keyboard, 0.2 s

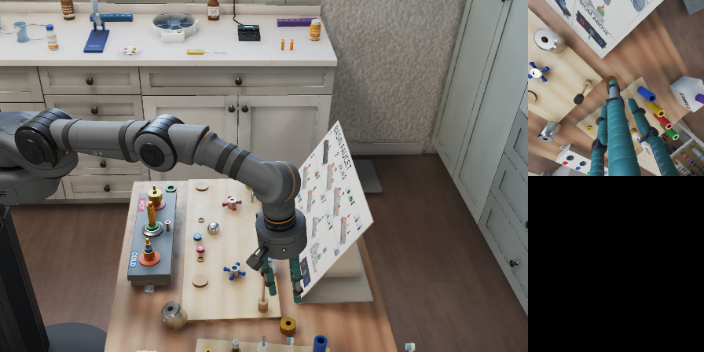R 88 950 858, 14 99 2, 99 -14 7, 51. Base. Camera 1093, 2 60 80, 100 -4 0

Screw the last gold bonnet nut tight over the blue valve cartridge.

> d1 f46 s1
